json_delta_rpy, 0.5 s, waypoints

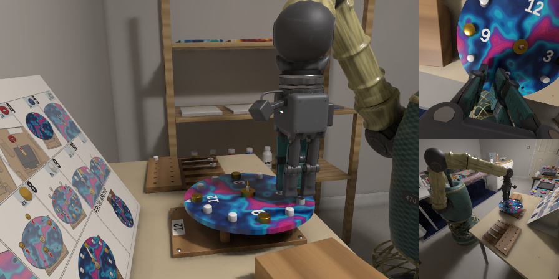R 644 175 88, 0 -1 -100, -9 -100 1, 17. Camera 889 598 284, -23 -94 -25, -97 24 -2

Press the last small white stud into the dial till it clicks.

{"arm": {"position": {"x": 77.1, "y": -167.0, "z": 15.6}, "rotation": {"roll": 0.0, "pitch": 0.1, "yaw": 0.0}, "grip": 0.25}}
